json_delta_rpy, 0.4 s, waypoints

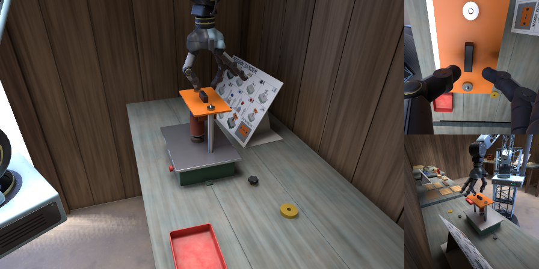R 722 -24 322, 0 -1 -100, 87 -50 1, 33, tips 0 -29 176, 30 120 161, 0 27 178, -30 125 157. Camera 56 -635 663, 62 59 -52, 68 -73 -1

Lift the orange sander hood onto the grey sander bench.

{"arm": {"position": {"x": -0.4, "y": 10.7, "z": -33.1}, "rotation": {"roll": 0.2, "pitch": 0.1, "yaw": 0.1}, "thumb": {"thumb_x": 0.0, "thumb_y": -0.1, "thumb_z": 0.3}, "index": {"index_x": 0.0, "index_y": 2.7, "index_z": -2.8}, "middle": {"middle_x": 0.0, "middle_y": 0.4, "middle_z": 0.1}, "ring": {"ring_x": 0.0, "ring_y": 0.4, "ring_z": -0.4}}}
